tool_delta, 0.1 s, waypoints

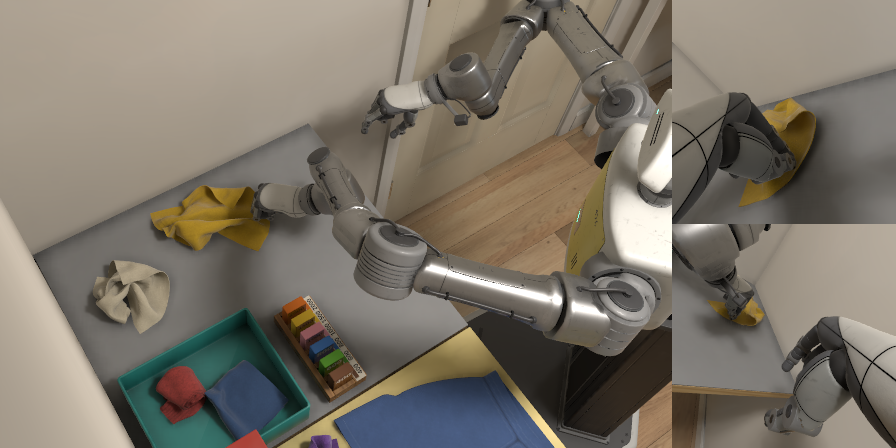R 178 1387 1095, -31 95 -2, -95 -31 -6, 34, tips 13 16 134, 16 85 136, 7 47 81, -11 43 71. L -74 1489 934, -32 95 6, 93 32 -16, 0, tips 19 -51 133, 19 -60 137, 7 -49 68, -11 -46 60. Base. Camera 1504, 5 85 52, 100 -6 0

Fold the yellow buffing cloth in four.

R500500501498500500499t500500500i500500500m500499499r500500500 L508515502498500500500t501486493i502526490m500500500r500500500 B500500500
